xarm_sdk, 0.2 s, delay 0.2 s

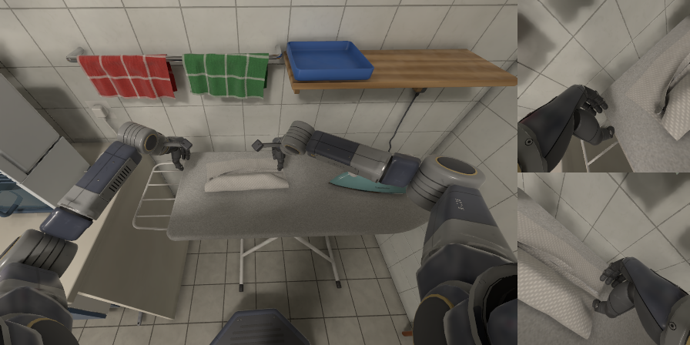R 615 -108 942, 0 0 -100, 100 7 0, 40, tips 15 20 125, 21 75 125, 4 75 125, -12 75 122, -27 77 109. L 628 230 952, 0 0 -100, -99 17 0, 36, tips 15 -21 124, 21 -72 125, 4 -73 125, -12 -73 122, -27 -75 109. Base. Camera 112 -4 1493, 64 -4 -77, -7 -100 0
right.set_servo_cartesian([614.8, -108.2, 941.6, -179.8, 0.0, 94.1])
right.set_gripper_position(352)
right.move_thumb(15.1, 19.9, 124.5)
right.move_index(21.1, 74.5, 125.1)
right.move_middle(4.2, 74.7, 124.9)
right.move_ring(-12.4, 75.0, 121.8)
right.move_little(-27.5, 76.7, 109.3)
left.set_servo_cartesian([628.0, 230.0, 951.5, 179.9, 0.1, -99.6])
left.set_gripper_position(321)
left.move_thumb(15.0, -21.3, 124.4)
left.move_index(21.0, -72.3, 125.3)
left.move_middle(4.0, -72.7, 125.4)
left.move_ring(-12.0, -72.5, 122.0)
left.move_little(-27.3, -74.9, 109.0)
base.move(0.0, 0.0, 0.0)

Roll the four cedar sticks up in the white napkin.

right.set_servo_cartesian([613.5, -110.5, 934.4, -179.8, 0.0, 94.0])
right.set_gripper_position(256)
right.move_thumb(15.2, 28.5, 123.5)
right.move_index(21.1, 69.2, 125.1)
right.move_middle(4.2, 70.8, 124.9)
right.move_ring(-12.4, 70.2, 121.8)
right.move_little(-27.5, 71.9, 109.3)
left.set_servo_cartesian([605.6, 181.8, 947.9, 179.8, 0.0, -97.7])
left.set_gripper_position(322)
left.move_thumb(15.0, -21.4, 124.4)
left.move_index(20.9, -72.2, 125.2)
left.move_middle(4.0, -73.3, 125.3)
left.move_ring(-12.0, -72.7, 122.1)
left.move_little(-27.2, -74.9, 109.0)
base.move(-0.1, 0.2, 0.0)
